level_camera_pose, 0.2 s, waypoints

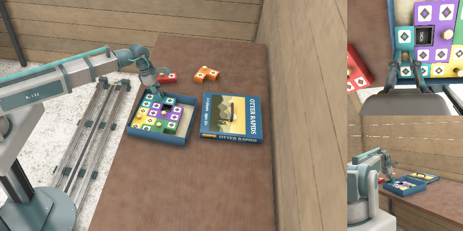R -58 1017 1129, 35 93 -9, -26 0 -97, 18. Camera 1072, 0 71 70, 100 -1 0
R485754532535593491474500403018

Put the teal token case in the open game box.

R485754532535593491475500403024
